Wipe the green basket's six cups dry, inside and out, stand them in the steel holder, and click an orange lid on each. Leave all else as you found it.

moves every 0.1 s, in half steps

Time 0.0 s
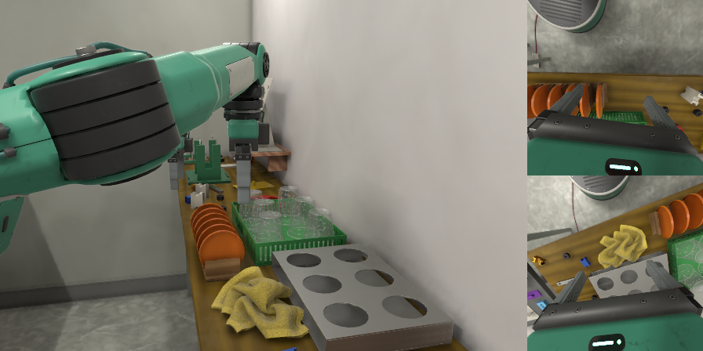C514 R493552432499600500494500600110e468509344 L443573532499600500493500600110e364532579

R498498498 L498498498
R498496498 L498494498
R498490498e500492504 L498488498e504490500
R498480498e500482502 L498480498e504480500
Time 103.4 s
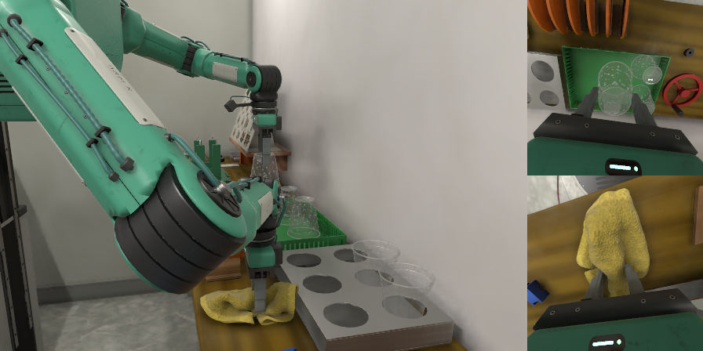C514 R499610438500600500486500599034e482536350 L502558533500600500484500599059e443488602

R498502500502500500490
R498502500500500500490
R496502500500500502490
R496502500502500502490
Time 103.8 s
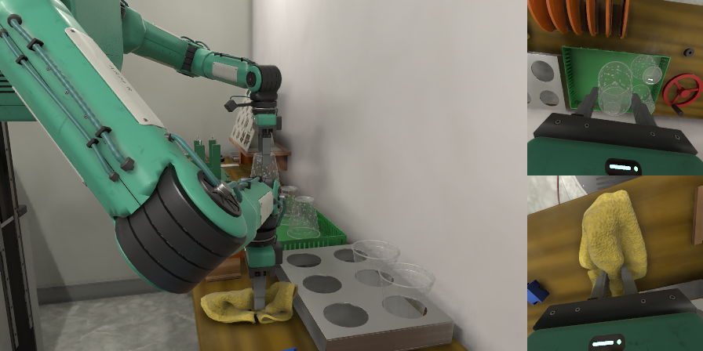C514 R499610438500600500486500599021e482536350 L502558533500600500484500599059e443488602

R498502498502500500490
R498502498500500500490
R498502498500500500491
R498502498500500500491
R498502498500500500491
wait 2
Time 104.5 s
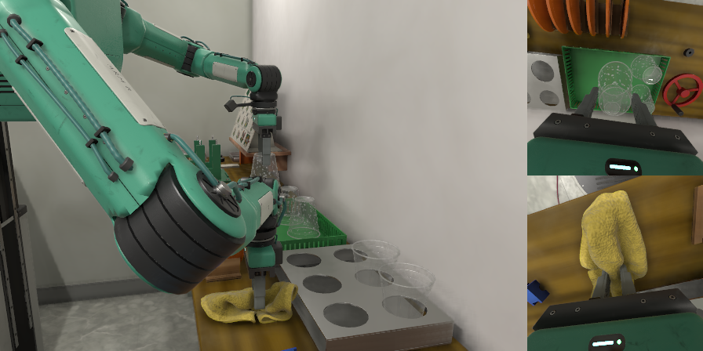C514 R499610438500600500486500599018e482536349 L502558533500600500484500599059e442488602

R496498498
R496488498
R498472498
R498444498
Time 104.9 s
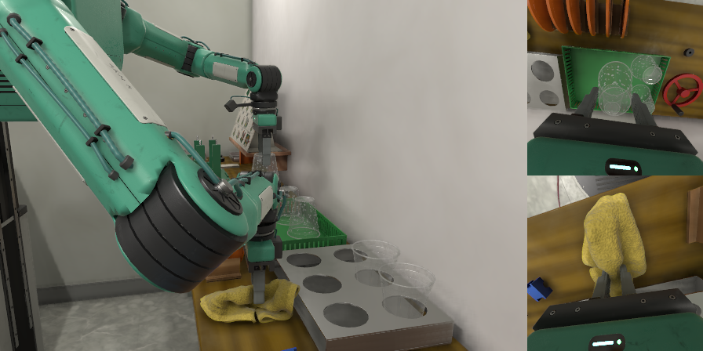C514 R499605438500600500486500599018e482535349 L502558533500600500484500599059e442488602

R498422498
R498412498e524468492
R498412500e526468496
R500430500e520476499
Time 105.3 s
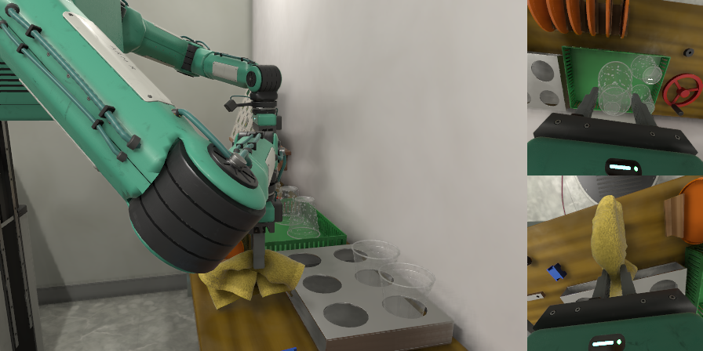C514 R499587438500600500486500599018e486529347 L502558533500600500484500599059e442488602

R500456498
R498478498
hold
R498498498
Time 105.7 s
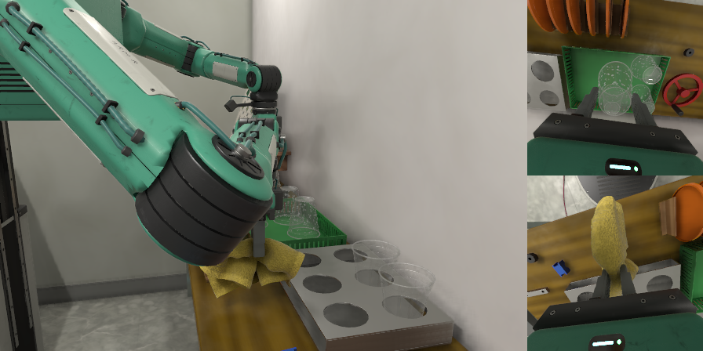C514 R499583438500600500486500599018e488527347 L502558533500600500484500599059e442488602

hold
hold
R498494502506502498500 L499498492496500504500
R496488506512506497500 L499496486489498509500
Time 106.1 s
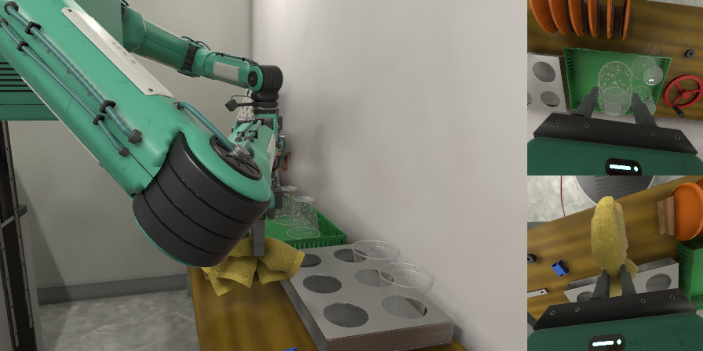C514 R499582438501600502487498599018e487527346 L502558532499600499484501599059e443488602

R493478511520512495500 L500496476481498513500
R491470517525516492500 L500496466473498518500
R491468521529518490500 L499494462471496520500
R489468521531518490500 L501492464471496520500
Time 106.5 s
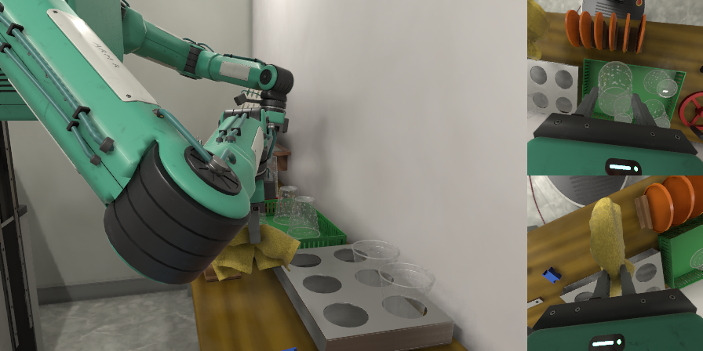C514 R497576443509597521498479598017e483529341 L503557525484596478480519596059e445490601

R491464521533518490500 L501492464469496520500
R491464521533518490500 L501492464470496522500
R491466519531518490500 L501492464470496522500
R491466519531518490500e468510476 L501492464469496520500e517516487
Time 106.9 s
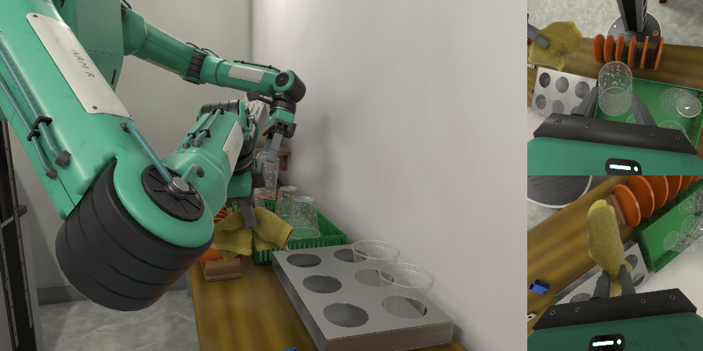C514 R496569447520589540508457590017e475531335 L504556517470584455472537589059e447494599

R491464521533518490500 L500492466469498520500
R491464521533518490500 L500490468471498520500
R492464523533516490500 L500490470472496522500
R490464523535512487500 L500490472470496522500
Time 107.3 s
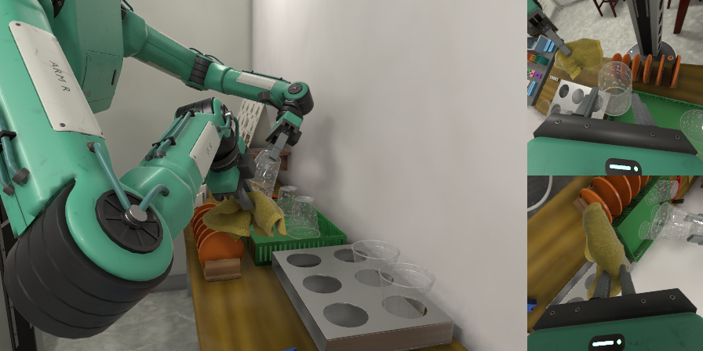C514 R494562452531578555514439578017e467535332 L504554511460569439464549579059e450499596

R490464525535510487500 L500490476469496520500
R490464525535508487500 L498490476469496520500
R490464527535506485500e453522493 L499488480470496522500
R488466527535504485500e452524495 L501488482470496522500
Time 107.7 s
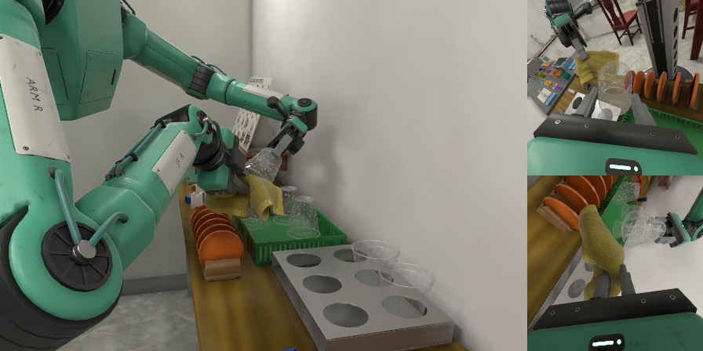C514 R492553459543555572511418557017e457540330 L505552506452541423451561563059e452505592

R488468527535502485500e448526500 L501488484471496520500
R488468527535500483500e444528504 L499490484471496520500
R486468529535498483500e443530510 L499490488470496522500
R486468529535498483500e441532516 L499488488470498522500
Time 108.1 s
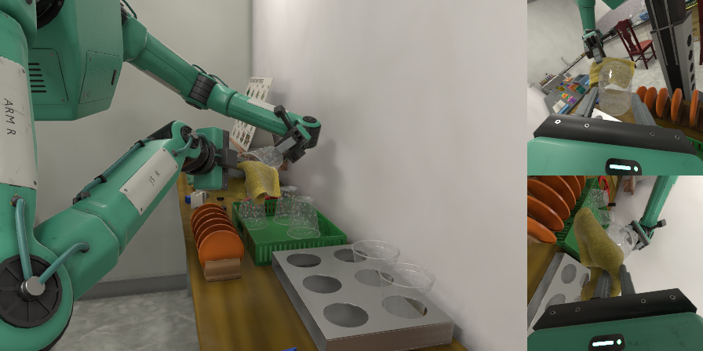C514 R490547465547530583500406534016e445547331 L505550503450514415439564546059e452513588

R486468527535498483500e439534522 L499488490471498520500
R490470529533498486500e444534530 L499490490473496518500
R505486536521500490500e477530542 L499492492479496516500e494538476
R519502547e512526551 L500492494485498511500e494534478
